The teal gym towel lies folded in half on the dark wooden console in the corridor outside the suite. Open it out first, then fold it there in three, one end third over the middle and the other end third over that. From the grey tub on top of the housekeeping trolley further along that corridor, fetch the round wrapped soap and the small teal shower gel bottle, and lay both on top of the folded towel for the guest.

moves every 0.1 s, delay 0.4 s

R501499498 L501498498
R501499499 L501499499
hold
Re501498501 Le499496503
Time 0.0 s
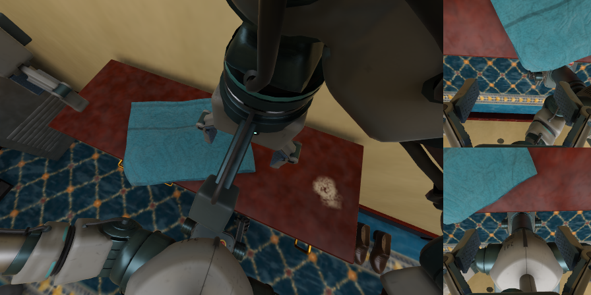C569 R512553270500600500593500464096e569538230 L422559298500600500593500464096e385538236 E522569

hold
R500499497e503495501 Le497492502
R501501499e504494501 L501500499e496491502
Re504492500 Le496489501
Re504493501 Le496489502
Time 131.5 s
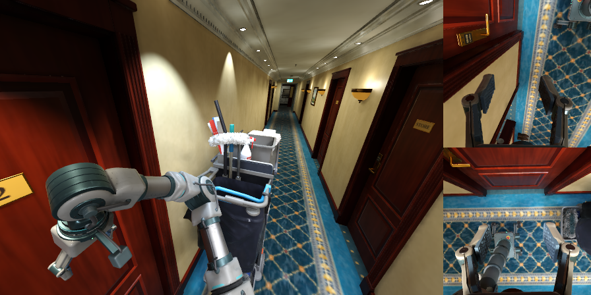C522 R429585302460591514534500594070e485581349 L399585217476597509591526468061e414576146 E430522

B464476499
B458472499
B454469499
B450467498
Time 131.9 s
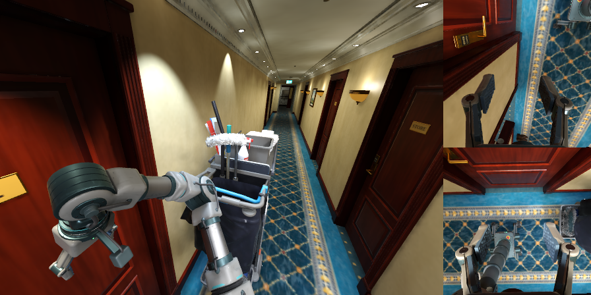C522 R430585303461591515534499594070e488581352 L400586218476597509591525468061e415576149 E430522

B447466498
B444464498
B443462498
B443462498
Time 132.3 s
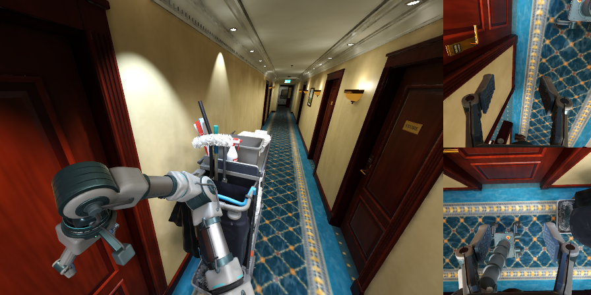C522 R429585303460591514534500594070e487582351 L400585218476597509591525468061e414576148 E430522

B443462498
B443462498
B445463498
B448466499
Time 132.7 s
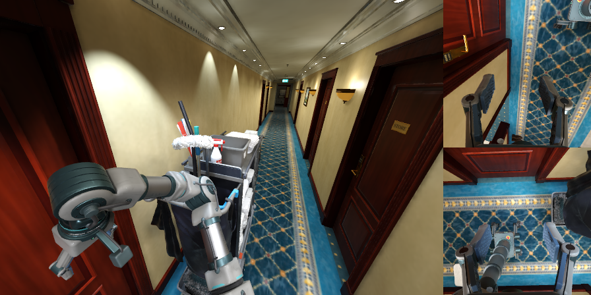C522 R429584303460591515534500594070e485581350 L399585217476597509591526468061e413576147 E430522

B452468499
B456471498
B461474498
B467478499
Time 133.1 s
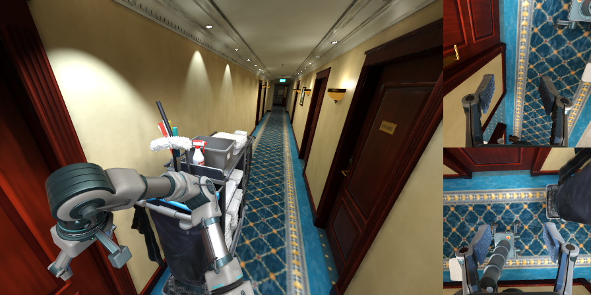C522 R428584302460591514534500594070e484581349 L399585217476597509591526468061e412576146 E430522

B473482499
B479486499
B485490500
B493495500
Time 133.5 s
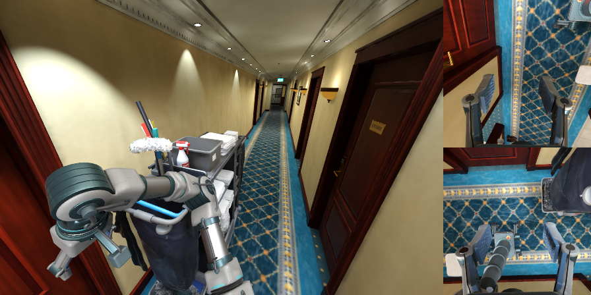C522 R428584302460591514534500594070e483581348 L398585217476597508591526468061e411576145 E430522

B498497500
B500495500
B500489500
B501483500
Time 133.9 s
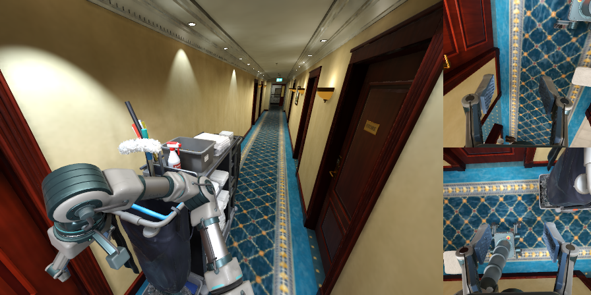C523 R428584301460591514534500594070e482581347 L398585216476597508591526468061e411577144 E430522

B501477500
B500471501
B499466501
B500461500
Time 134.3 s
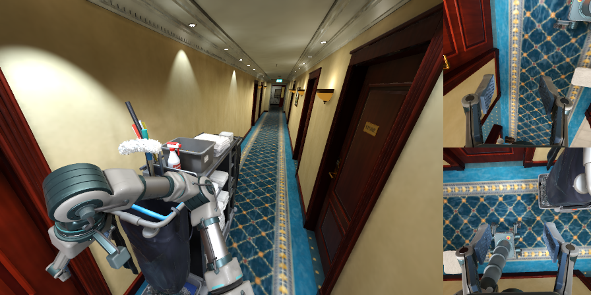C522 R428585302461591515534499594070e485581351 L398585217476597509591525468061e414577148 E430522

B500457500
B500453500
B500449500
B500445501
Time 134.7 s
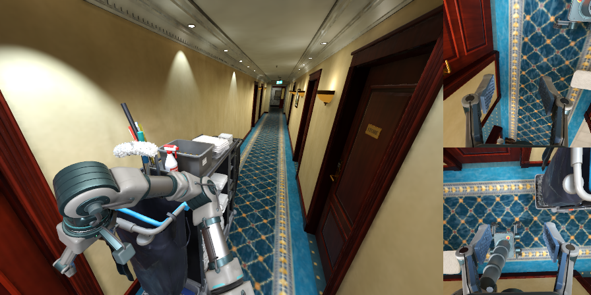C522 R429584305460591515534499594070e487582354 L400585219476597509591526468061e414576151 E430522

B500441501
B500437500
B500435500
B500432501
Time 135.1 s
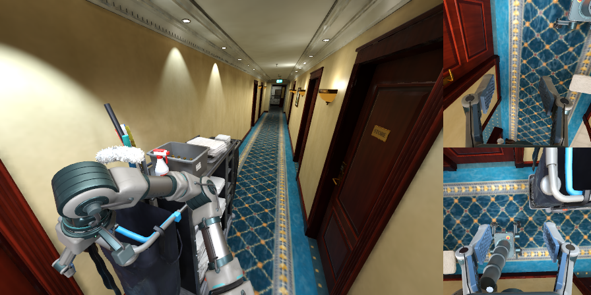C522 R429585304460591515534500594070e486582351 L399585219476597509591526468061e413576149 E430522

B500430501
B500429501
B500429500
B500428500
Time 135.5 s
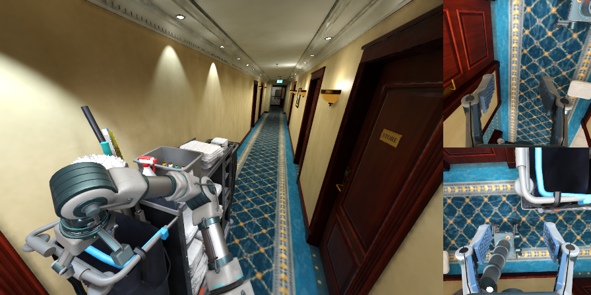C522 R429584303460591515534499594070e487582355 L399585218476597509591526468061e415576153 E430522

B500428501
B500428501
B500429500
B500431500
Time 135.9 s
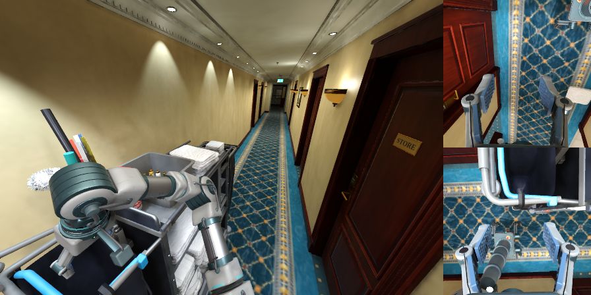C522 R429585303460591514534500594070e485581350 L399585218476597509591526468061e413576147 E430522

B500433501
B500435501
B500437500
B500440500
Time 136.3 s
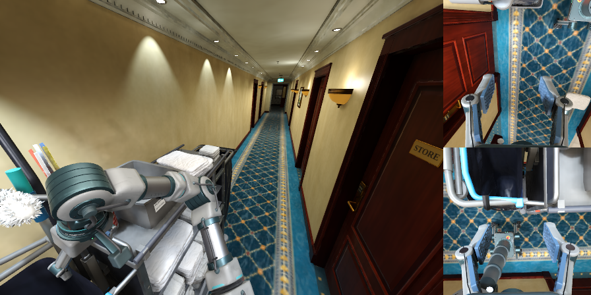C522 R429584302460591515534500594070e485581349 L399585217476597509591526468061e413576146 E430522

B500444501
B500448501
B500452500
B500457500
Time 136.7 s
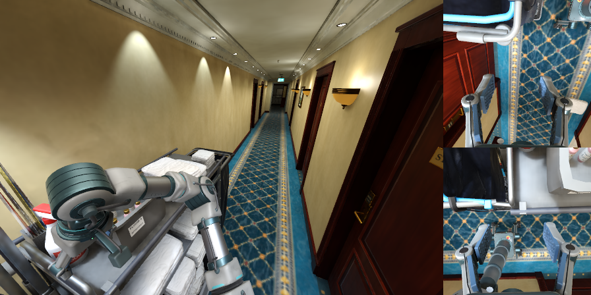C522 R429584302460591514534500594070e484581349 L399585217476597508591526468061e413576146 E430522

B500462500
B500467500
B500472500
B500477500
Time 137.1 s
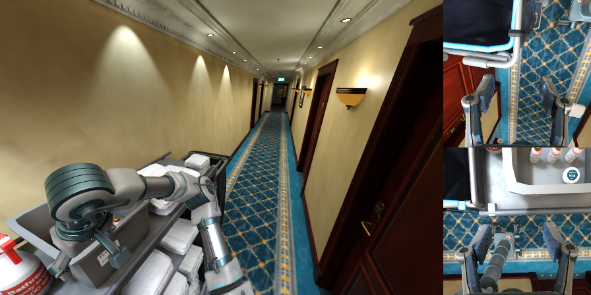C523 R428585302460591514534500594070e484581347 L398585216476597508591526468061e412576144 E430522

B500482500
B500488500
hold
B501495500
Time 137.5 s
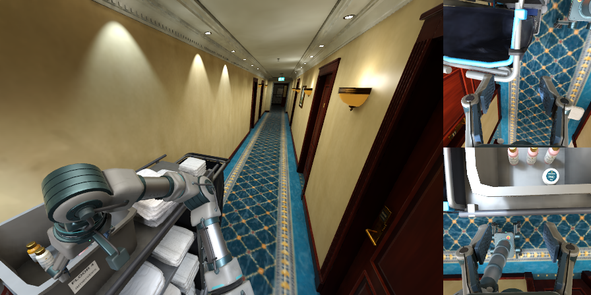C523 R428584301460591514534500594070e483580346 L398585216476597508591526468061e412577143 E430522

B503486500
B506473501
B509460501
B510449500
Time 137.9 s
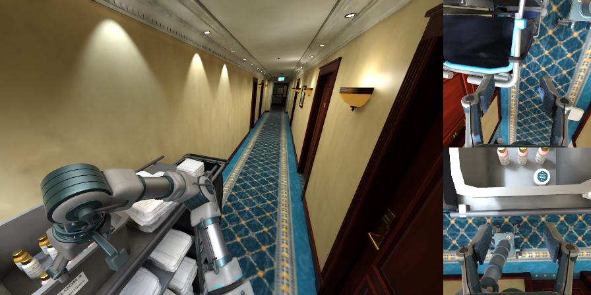C523 R428584301460591514534500594070e483580346 L398585216476597508591526468061e412577142 E430522

B511443500
B512441500
B513442500
B512448500
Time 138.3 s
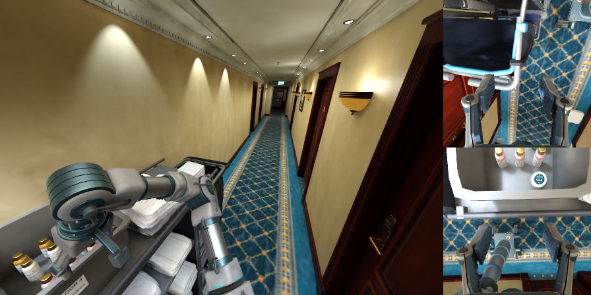C521 R429584304461590516534498594070e487582357 L399586219476597510591526468061e415576155 E430522

B510457500
B507467500
B505479500
B502491500
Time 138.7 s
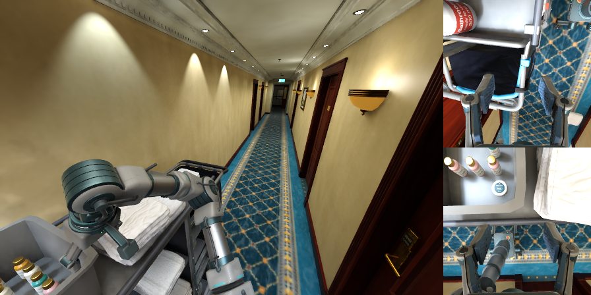C522 R430585305460591514534501594070e486583351 L400585220476597508591526468061e413575149 E430522

hold
hold
hold
hold
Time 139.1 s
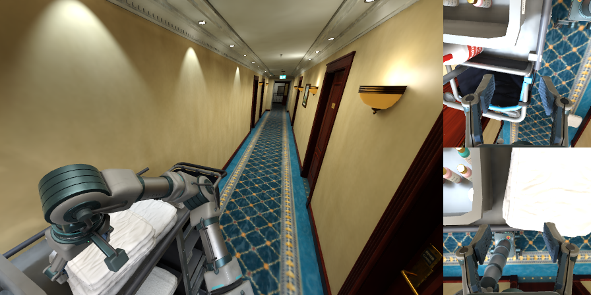C523 R428585299460591514534501594070e482580341 L398584214476597508591525468061e411577138 E430522

hold
hold
hold
hold
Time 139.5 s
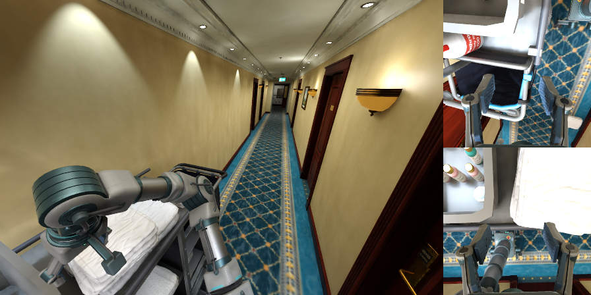C522 R428584300460591515533499594070e483580348 L398585215476597509591526468061e413577145 E430522

hold
L501499497 B500500500 E501501
R500498496 E513505
E537513
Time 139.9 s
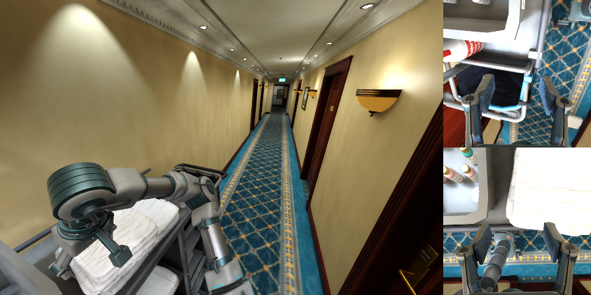C522 R429585302460591514534500594070e485581349 L399585217476597509591525468061e413576146 E430522

E569525
E601536
E626545
E643551
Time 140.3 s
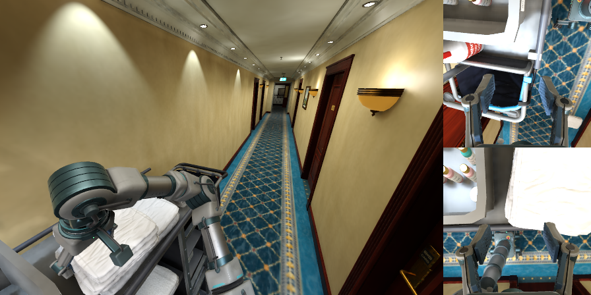C523 R430584303460591515535500594070e486581349 L399585219476597509591526467061e412576148 E431522

R501499499 E649553
E644551
E628546
E603537
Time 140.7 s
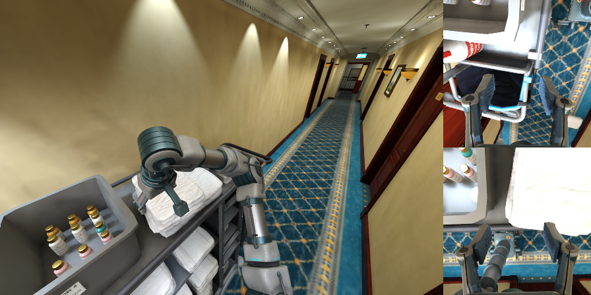C532 R472580329471591531573500569070e543577345 L407581267482597519567526430061e387572198 E457532

E571525
hold
hold
hold
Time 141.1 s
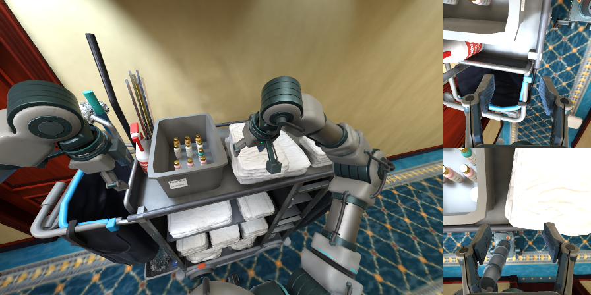C543 R531576333492591542598500520070e600573309 L443576314495597525520526405061e389568266 E489543

hold
hold
hold
hold
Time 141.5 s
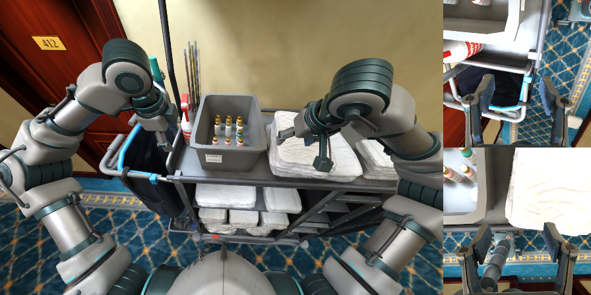C548 R555574324502591542600500496070e616571284 L465575328501597526496526403061e401566293 E503548

L517498507498505503500e517488501
L534498516497509507500e536475501
L541498519497511508500e545472500
L542497519497511508500e548474498
L541497518497511508500e553477497
L540497518497511508500e556482498
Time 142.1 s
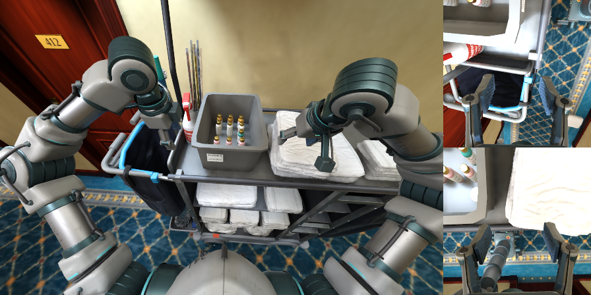C548 R556574324502591542600500495070e617571284 L469574329501597524492524403061e405564294 E503548

L539497518498511507500e558493504
L539498519498511507500e561500506
L538499520497511508500e567506506
L535498518498510507500e567513506
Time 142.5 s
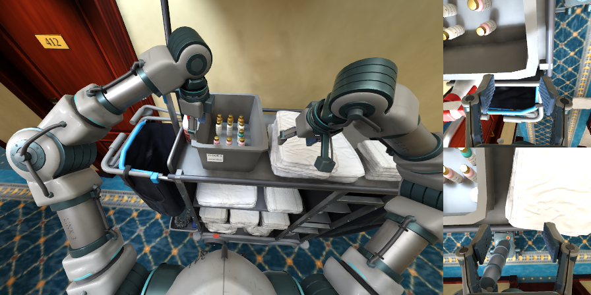C549 R556574324502591542600500495070e617571284 L485574339492598518474516405061e426552293 E503548

L521498509499506504500
L506499501
L497498498501501500500
hold
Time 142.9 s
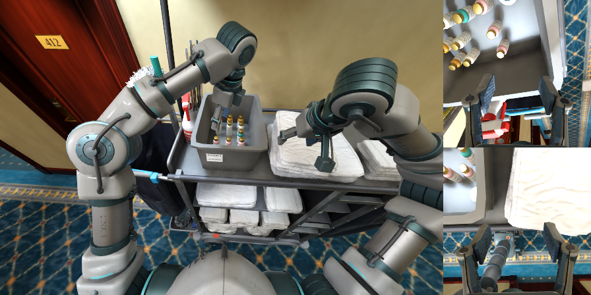C548 R555574324502591542600500495070e616571284 L503573348483597515458506410061e453551295 E503548

L495499498
hold
L501501498500501499500
L510509497497505496500
